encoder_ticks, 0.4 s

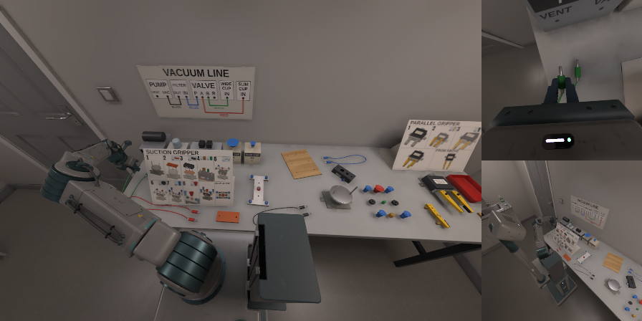R joints 20 72 -42 62 36 50 41, 563 -477 61, -3 -24 -97, -99 14 -1, 14. Torso joints 599. Base. Head -87 48. Camera -72 71 788, 3 -66 -75, -100 -5 0
2279,2863,1571,2756,2458,2620,2515,14,599,0,0,2048,1058,2599

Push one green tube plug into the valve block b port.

2189,2729,1538,2888,2420,2645,2524,0,599,0,0,2048,1059,2598
